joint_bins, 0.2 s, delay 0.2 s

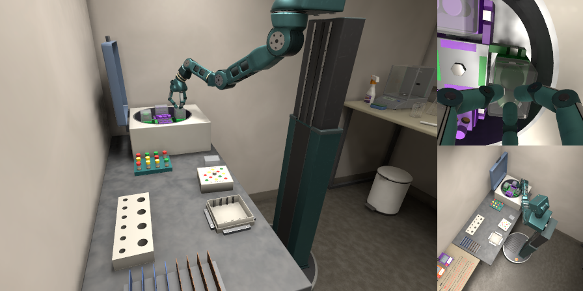R joints 61 53 52 27 -74 138, 415 -512 226, 1 -1 -100, -94 33 -1, 14, tips 0 -18 149, 12 7 148, -13 7 148. Torso joints 741. Base. Camera 568 846 610, -25 -87 -42, -96 27 3

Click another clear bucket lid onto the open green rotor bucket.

128 131 117 129 134 125 61 128 124 130 128 128 128 128 128 128 128 128 128 128
